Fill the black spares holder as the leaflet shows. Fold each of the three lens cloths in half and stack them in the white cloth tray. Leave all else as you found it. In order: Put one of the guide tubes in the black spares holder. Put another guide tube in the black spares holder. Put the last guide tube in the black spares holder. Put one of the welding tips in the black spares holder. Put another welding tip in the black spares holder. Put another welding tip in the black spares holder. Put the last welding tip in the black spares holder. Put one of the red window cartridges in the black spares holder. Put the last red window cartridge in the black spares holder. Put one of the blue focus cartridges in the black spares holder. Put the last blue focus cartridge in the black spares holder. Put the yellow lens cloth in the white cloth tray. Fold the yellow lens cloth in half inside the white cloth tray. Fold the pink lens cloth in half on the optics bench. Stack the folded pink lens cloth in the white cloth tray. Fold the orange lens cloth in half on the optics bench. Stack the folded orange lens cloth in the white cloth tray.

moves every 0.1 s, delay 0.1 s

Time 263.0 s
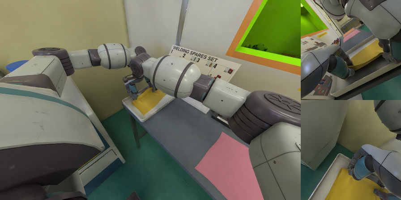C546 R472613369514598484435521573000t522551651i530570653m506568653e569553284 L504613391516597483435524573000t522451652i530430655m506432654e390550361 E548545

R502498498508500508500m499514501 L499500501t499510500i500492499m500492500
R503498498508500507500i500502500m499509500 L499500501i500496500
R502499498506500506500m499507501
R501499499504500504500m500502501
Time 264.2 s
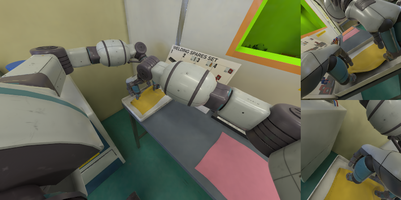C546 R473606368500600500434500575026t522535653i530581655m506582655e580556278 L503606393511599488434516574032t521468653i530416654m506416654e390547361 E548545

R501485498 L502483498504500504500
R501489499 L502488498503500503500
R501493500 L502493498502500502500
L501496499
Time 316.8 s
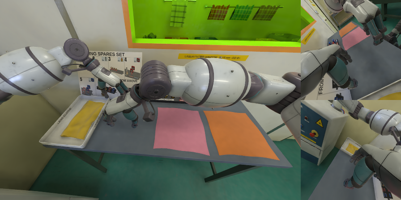C546 R470594307495600501401495513072t522512653i530604655m506604655e612552305 L452593351497600500401497512072t521489653i530396654m506396655e346559284 E505545

R535503497 L546499495500501499500e522508525
R535504497 L546499496e524507526
R535503497500501499500 L547500496e524506525
R535504496500501498500 L547501495
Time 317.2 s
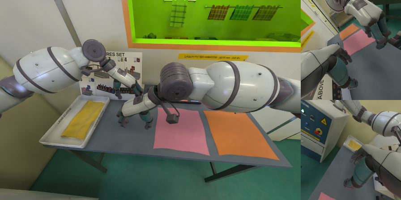C546 R484595306495600501401495513072t522512653i530604655m506604655e625552295 L471593349497600500401497513072t521489653i530396654m506396655e356562295 E505545

R535503496 L547503495500501499500
R535504496 L546505495
R535504497499500499500 L546505495
R535504496e526495468 L546505495501500499500e531506522
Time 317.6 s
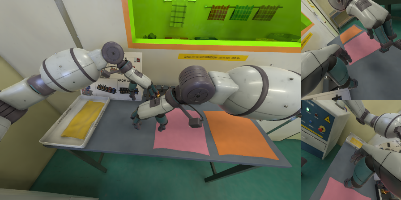C546 R498596304497600501401497514072t522512653i530604655m506604655e638552283 L490594347498600500401498513072t521489653i530396654m506396655e368566305 E505545

R535503496e525494467 L547504495e531505521
R535503496500501499500e524494466 L546504495e534504521
R535504497 L547505495500501499500e535506520
R535504497 L547505495e536505519
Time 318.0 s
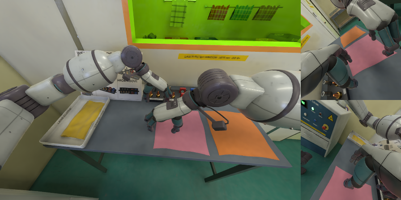C546 R512598303498600501401498514072t522512653i530604655m506604655e648550269 L509596345498600500401498513072t521489653i530396654m506396655e381568314 E505545

R534505497499500499500 L546505495
R532510496499500498500 L546506495
R529516496 L544509495
R521523498500501499500 L536519496
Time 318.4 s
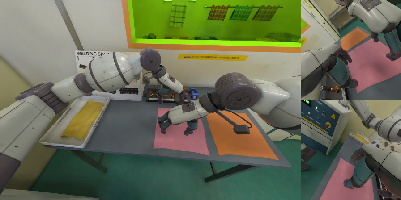C546 R526600301499600500401499514072t522512653i530604655m506604655e656549255 L528598342499600500401499514072t521489653i530396654m506396655e396570321 E505545

R514527499500501499500 L526528497
R507526499 L515531498e509515498
R503522500 L507528499501501499500e502512497
R502515500 L502520499
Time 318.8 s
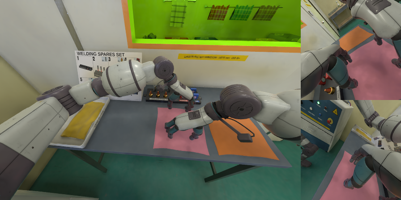C546 R532610300500600500401500515072t522512653i530604655m506604655e659551247 L539607341498600500401498514072t521489653i530396654m506396655e406575323 E505545

R502510499 L501514499
R501504500 L501506500500500499500
R500502500
L500500500
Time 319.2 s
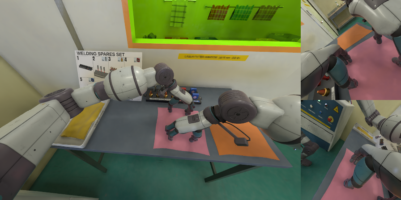C546 R533614300500600500401500515072t522512653i530604655m506604655e659553246 L540613340499600500401499515072t521489653i530396654m506396655e406578322 E505545

hold
hold
R500501500 L501501500
R500503500 L502504500
R500505500 L502506500
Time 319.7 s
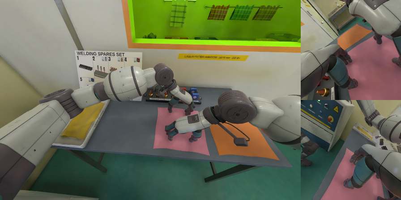C546 R533615300500600500401500515072t522512653i530604655m506604655e659553247 L540613340500600500401500515072t521489653i530396654m506396655e406578322 E505545

R500505500 L501505500
R500504500 L501504500
R500503500 L500504500
R500503500 L500504500m500499500
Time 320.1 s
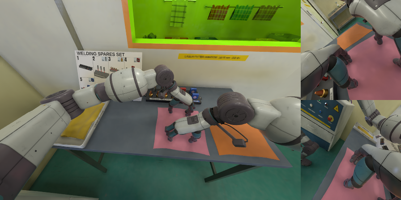C546 R533616300500600500401500515072t522511653i530604655m506604654e659554247 L541615340500600500401500515071t521489653i530396654m506397654e406579322 E505545

L499504500
R500503501t500501500
Lm500498501
L500504500i499499500
hold
Rt499501500 L500505500t501500500
hold
Rt499502500
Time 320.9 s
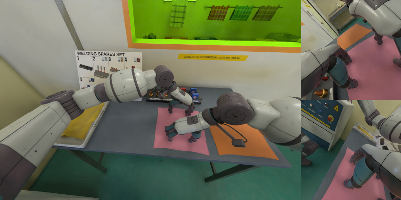C546 R533617300500600500401500515072t521511653i530604655m506604654e659554247 L541615341501600501401501515072t521489653i529396654m506397654e406580322 E505545

Rm500501501 Lm500497501
hold
Li501500500
Lt501499501
Rt500503500i500498500m500499500 Lt501497501i500502501m500500501
R499503501t500505500i500495500m500495500 L498504501t501495500i500505500m500504500
R498503501 L497505501m500505500
R497503501i500495500m500495500 L496505501i500504500m500505500
R497504501t500505500i500495500m500495500 L496504501t500496500i500505500m500505500
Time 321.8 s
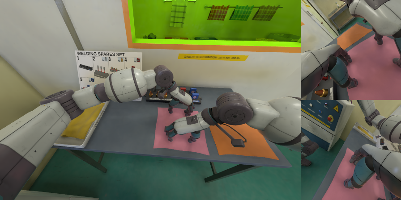C546 R532617300500600501401500515069t521512653i530600655m506602654e659554247 L541615341500600500401500515067t521486653i530397655m506400654e406580322 E505545

R497503501t500505500i500495500m500495500 L496504501t500495500m500505500
R497503501t500501500i500495500m500495500 L496504501i500504500m500505500
R497503501i500495500m500495500 L496505501t500496500i500505500m500505500
R497503501i500495500m500495500 L496505501t500496500m500505500
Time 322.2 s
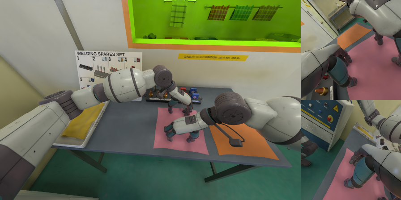C546 R531617301500600500401500515063t521512653i530595655m506597654e658555249 L539615341500600500401500515060t521482653i530397655m506406654e405580322 E505545

R497503501i500495500m500495500 L495504501t500496500m500505500
R497503501i500495500m500495500 L495504501t500496500m500505500
R497504501i500495500m500495500 L495505501t500497500i500505500m500505500
R497503501i500495500m500495500 L496505501t500497500m500505500
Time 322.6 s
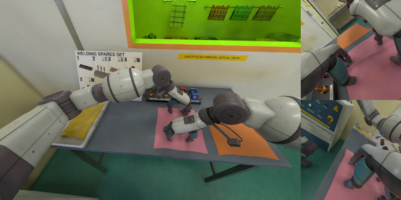C546 R530617301499600500401499515059t521511653i530590655m506591654e658555250 L538615341500600500401500515051t521477653i530399655m506411655e404580321 E505545

R497503501i500495500m500495500 L496504501t500497500i500505500m500506500
R497503501i500495500m500495500 L495504501m500506500
R497503501i500495500m500495500 L495505501t500497500i500505499m500501499
R497504501500500499500i500494500m500495500 L494505501t500497500i500505500
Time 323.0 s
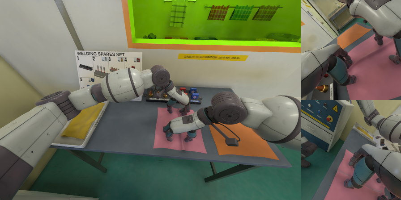C546 R528616301499600500401499515054t521511653i530586655m506585655e657556251 L537615341501600500401501515045t521474653i530403655m506413656e403580321 E505545

R497504501i500494500m500495500 L494505501t500497500i500505500m500502499
R498503501i500494500m500495500 L495504501t500498500
R498503501i500494500m500495500 L496504501t500498500i500501499m500500501
R498504501i500494500m500495500 L496505501t500498501i500501500
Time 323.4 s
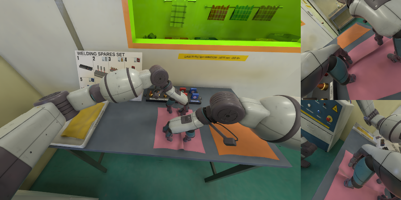C546 R527616301499600500401499515047t521512653i530580655m506579655e656556253 L536615341501600500401501515040t521469653i530404655m506414654e402580320 E505545

R498504501i500493500m500495500 L495504501
R498503501i500493500m500495500 L495504502t500498500m500501499
R498504501i500492499m500495500 L495505502t500498500
R498504501i500491499m500495500 L496504502
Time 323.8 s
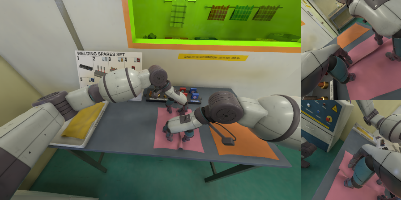C546 R526616301499600500401499516040t521513653i529574656m506572655e655557254 L534615342501600500401501515036t522464653i530403655m506413654e400580320 E505545

R498504501i500491499m500494500 L495504502i500501499
R498503501i500492499m500494500 Lt500499500i500501499
R499504501i500491499m500494500 L496504501t500500501i500501500m500500501
Ri500492499m500494500 L498504501t500501501
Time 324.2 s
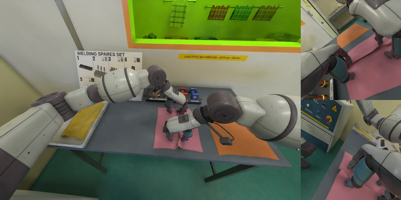C546 R524616302500600500401499516034t521513653i530568656m506566655e655557255 L533615342501600500401501515032t522460652i530402654m506413654e400580319 E505545

R501503501t500513500i500494498m500498499 Lt500501501
Rt501523498i500488495m500496497 Lt500499501
Rt502531495i499486494m501492496
Rt502530494i499489495m501491497
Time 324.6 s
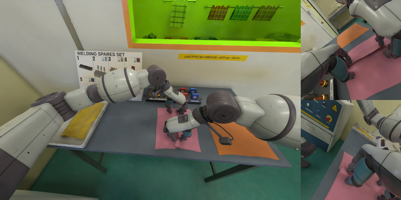C546 R525617302500600500401500516011t522526653i529553651m506561653e654557256 L533615342500600500401500515032t522459653i530402655m506413655e399580319 E505545

Rt502520495 Lt500497500i500499500
Rt501520495 Lt500497500
Rt501521495 Lt500496500
hold
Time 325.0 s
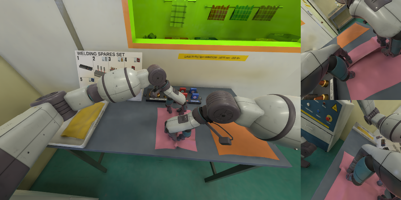C546 R525617302500600500401500515000t522534652i527552651m507555652e654557256 L533615342500600500401500515030t522458654i530401655m506412655e399579320 E505545

Rt502521495 Lt500495499m500501499
Lt500494499
hold
Rt502521494
hold
Lt499494499
hold
L501504501500500500500
L501502501t500493499
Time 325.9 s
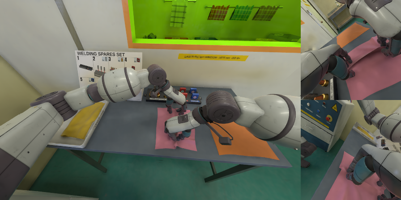C546 R525617302501600500401500515000t522535652i527553651m507555652e655557256 L533615342499600500401499515028t522456654i530401655m506413654e400579320 E505545

L501502501500500500500
L501501500500500501500t500494499
L500501500t500495499
L499502501
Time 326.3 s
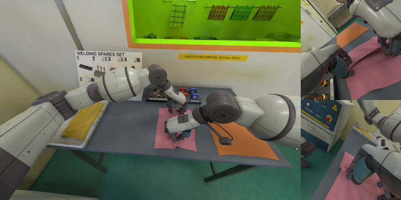C546 R525617302501600500401500515000t522535652i527553651m507555652e655557256 L533615342498600500401498515023t522450654i530401655m506413654e400579320 E505545

Lt500495500
L498502501t500496499i500504500m500501500
L497502501t501489496i500510499m500505499
L497502501t502481492i500516498m500507498
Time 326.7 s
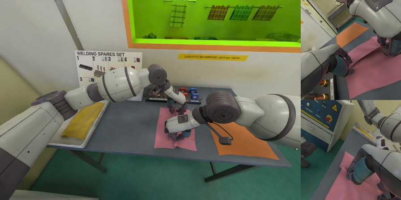C546 R525617302500600500401500515000t522535652i527553651m507555652e654557256 L532615342498600500401498515017t522445653i530402655m506413654e400579320 E505545

L497502501t502482492i500515498m500508498
Lt501487494i500511498m500506498
Lm500507498
Lt500491496
L499502500
hold
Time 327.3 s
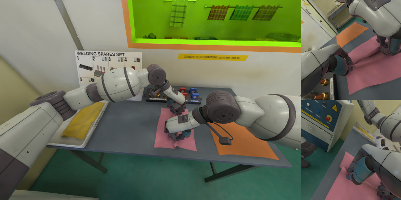C546 R525617302500600500401500515000t522535652i527553651m507555652e654557256 L532615342498600500401498515000t523432648i530412654m505418653e399579320 E505545

hold
Rt501517496i502495498m500502500 Lt500497498i500506499m501503499
Rt500502499i502514503m499512501 L499502501500500500500t498522506i500495501m500491501
Rt500485501i502540505m499535503 Lt498544507i500483501m500482502
Rt500480501i501544502m499537503 L499502501500500499500t498557504i500479501m500476501
R501501500t500476501i501543501m500527501 Lt499546500i500478500m500480500
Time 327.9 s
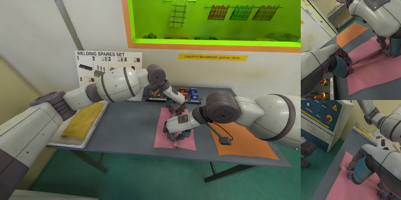C546 R525617302500600500401500515011t522535652i529564653m506569653e654557256 L531615342499600500401499515021t522451653i530409654m506410654e399579319 E505545

Rt500489500i500527498m500520499 L501503500t500534497i500490499m500485499
R501502500i500519498m500517499 L502502500t501522496i500497499m500489499
R501502500i500512498m500514499 L503501500i500499500
R502501500t500501500i500502500m500510499 L503501500t499500500i500501500m500497500
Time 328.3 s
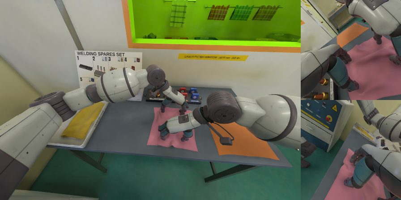C546 R525617302500600500401500515069t522514653i530606653m506601654e655557255 L532615342500600500401500515089t522499652i530390654m506390654e399579319 E505545

R503501500i500493501m500504500 L503500500t499489503i500504501m500504501
Rt500506500i500494502m500500501 L503501500t500481503i500508501m500508501
R502501499t500510500i500493502m500495502 L503501500t501478501i500511500m500509500
R502501499t500515499i500491501m500492501 L502501500
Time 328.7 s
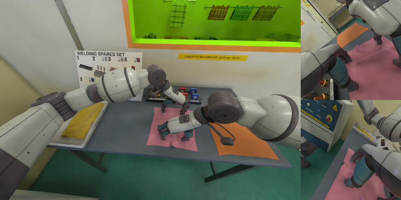C546 R526617301500600500401500515071t522516653i530606654m506610653e655557255 L533615342500600500401500515080t521493654i530394655m506391654e400580319 E505545

R503502500t501514499i500490500m500492500 L501501500t500492499i500508499m500505499
R503502500t500508499 L502501500i500505500m500506500
R504502500t500502500m500496500 L502501500i500504500m500506501
Rt499499500m500497500 L503501500m500505501
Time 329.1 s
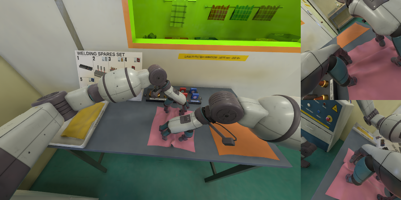C546 R526616301500600500401500515049t522531652i530601655m506602654e656557253 L534615342500600500401500515058t522479653i529403654m506399654e400580320 E505545

R503502500t500497501 Li500503500m500504500
R503501500t499485501i500498500 L502501500m500503500
R504502500t500484501i501500500m500502500 L502501500t500501500m500503500
R503502500t500484500i500501500 L503501500
